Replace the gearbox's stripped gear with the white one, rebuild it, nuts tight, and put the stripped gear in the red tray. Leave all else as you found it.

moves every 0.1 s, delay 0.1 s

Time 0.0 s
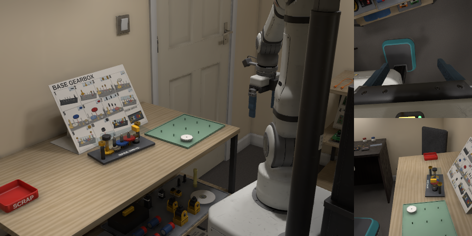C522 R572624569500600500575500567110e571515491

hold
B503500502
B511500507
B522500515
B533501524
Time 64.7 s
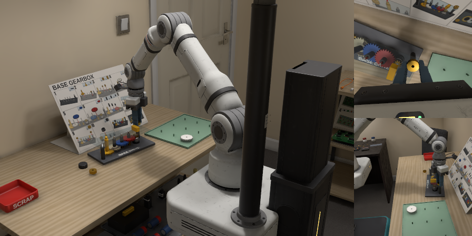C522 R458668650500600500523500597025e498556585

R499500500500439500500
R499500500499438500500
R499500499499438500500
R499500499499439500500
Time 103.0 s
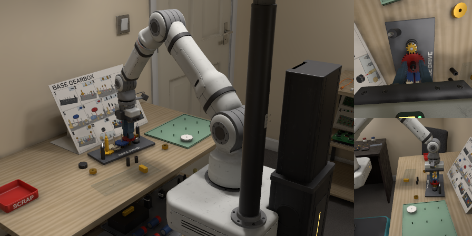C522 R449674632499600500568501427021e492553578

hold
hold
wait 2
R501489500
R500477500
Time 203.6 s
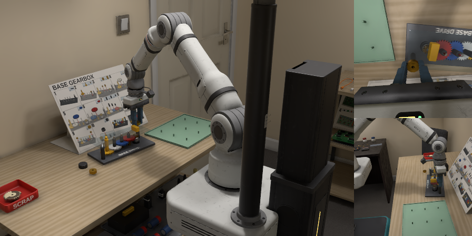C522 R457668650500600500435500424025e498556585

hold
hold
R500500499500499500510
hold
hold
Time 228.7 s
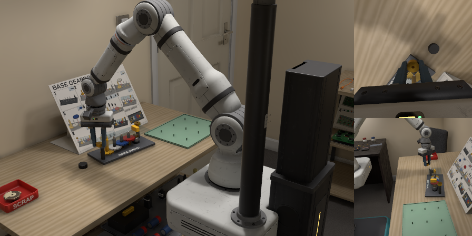C522 R427664594500600500400500500025e483543555

R505488513500456500500
R504499511499464500500
R503506507499479500500
R501506502500492500500
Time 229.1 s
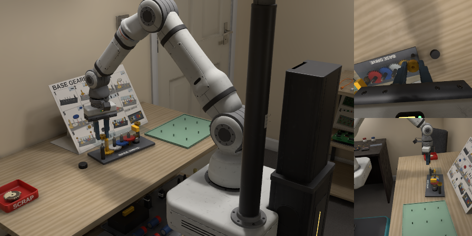C522 R429661599500600500417500445025e486541556

R500504500
hold
hold
hold
hold
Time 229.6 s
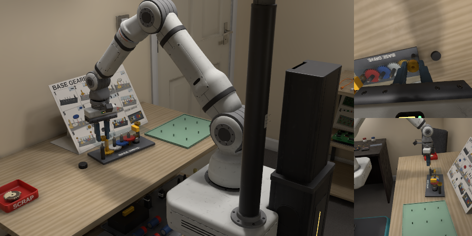C522 R429662599500600500418500442025e485542557

hold
R497504504
R495508508
R495509507
R498506503
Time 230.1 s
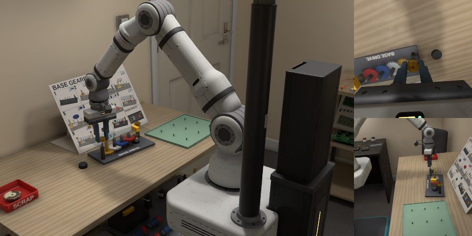C522 R428664601500600500418500442025e484544559

R500505500
R501506499
R500505500
hold
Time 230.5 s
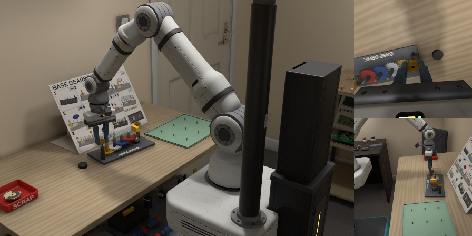C522 R428667601500600500418500442025e483546560

hold
hold
R500502500
R500504500
R500504500
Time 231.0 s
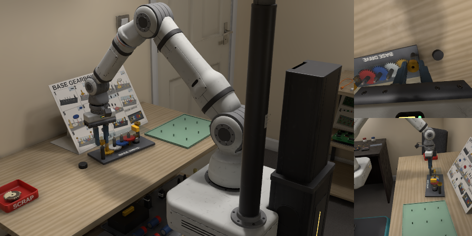C522 R428668601500600500418500442025e482546560

R500503500500503500500
R500503500500517500500
R500503500500534500500
R500503500500548500500
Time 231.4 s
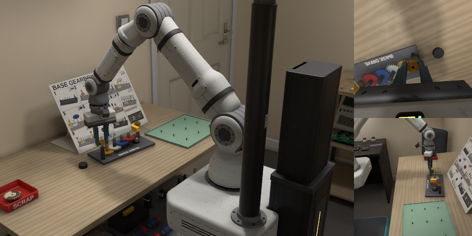C522 R428668601500600500410500456025e482546560

R500503500500556500500
R500503500500559500500
R501503500500560499500
R501503500500560499500
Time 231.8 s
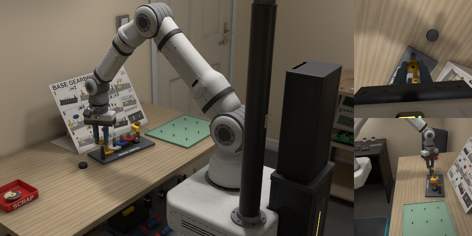C522 R428668601499600500405500532025e482546560

R501502500501559499500
R501502500500559499500
R501502500500559500500
R501502500500560500500
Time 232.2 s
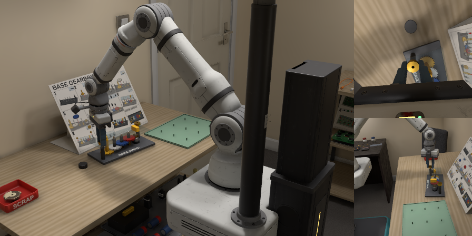C522 R428668601500600500462500592025e482546560

R501502500500560499500
R501502499500559499500
R501502499500559500500
R501502499500560500500
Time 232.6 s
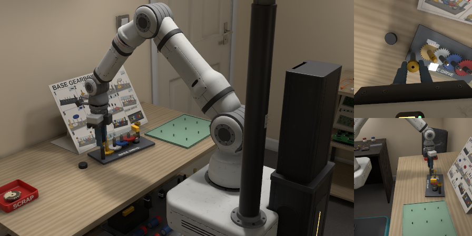C522 R428668602500600500543500590025e482546560

R501502499500560499500
R501502499500559499500
R501501499500559500500
R501501499500559500500
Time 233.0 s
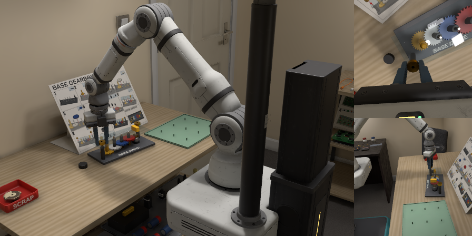C522 R428668602500600500596500527025e482546560

R501501499500560499500
R501501499500560499500
R500501499500559500500
R500501499500559500500
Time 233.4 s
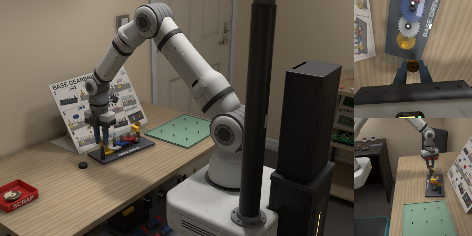C522 R428668602500600500584500445025e482546560

R500501499500559499500
R500501499500559499500
R500501499500558500500
R500501499500553500500
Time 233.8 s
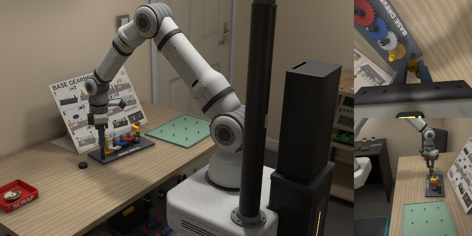C522 R428668602500600500514500401025e482546560

R500500499500544500500
R500500499500527500500
hold
hold
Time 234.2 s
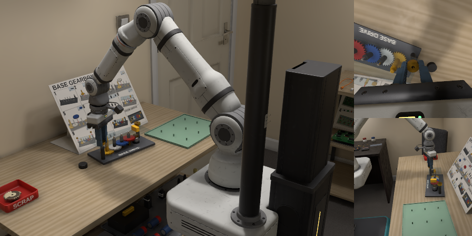C522 R428668601500600500463500407025e482546560

hold
R500501500500500500510
hold
hold
R500500500
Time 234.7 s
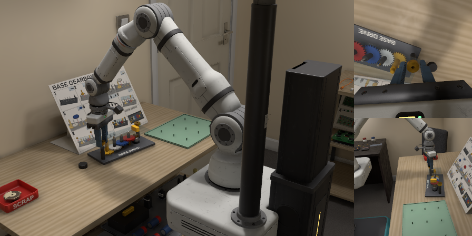C522 R428668601500600500462500407035e482546560

R500499500500490500500
R500499500500472500500
R500499500500456500500
R500500500500446500500
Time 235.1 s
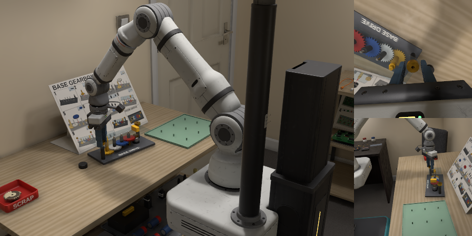C522 R428668601500600500487500401035e482546560

R500500500500441500500
R500500500500439500500
R500499500499439500500
R501500499499439500500
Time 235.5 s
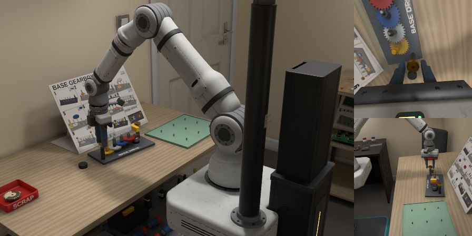C522 R428668601500600500566500425035e482546560

R500500500500439500500
R500500500500439500500
R500499500500439500500
R500500500499439500500
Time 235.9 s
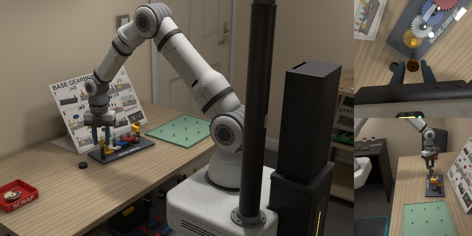C522 R428668601500600500600500503035e482546560

R500500500500439500500
R500500500500439500500
R500499500500439500500
R501500500499439500500
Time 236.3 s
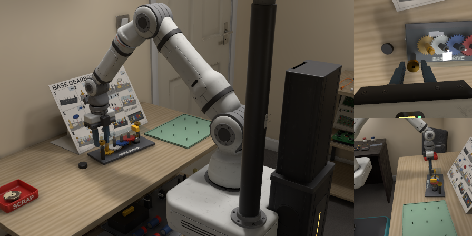C522 R428668601500600500562500579035e482546560

R501500500500439500500
R500500500500438500500
R500499499500438500500
R500500500500439500500
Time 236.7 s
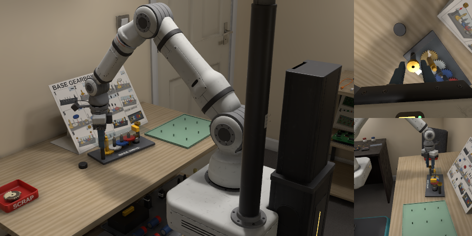C522 R428668601500600500478500598035e482546560

R500500500500439500500
R500500500500439500500
R500500500500439500500
R500499500500439500500
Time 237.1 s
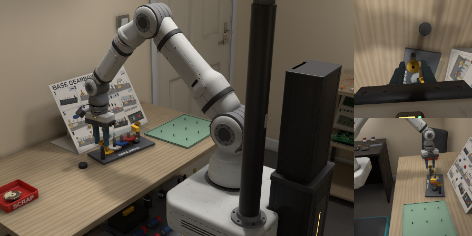C522 R428668601500600500411500545035e482546560

R500499500499442500500
R500500500499448500500
R501500500500463500465
R500500500500482500500
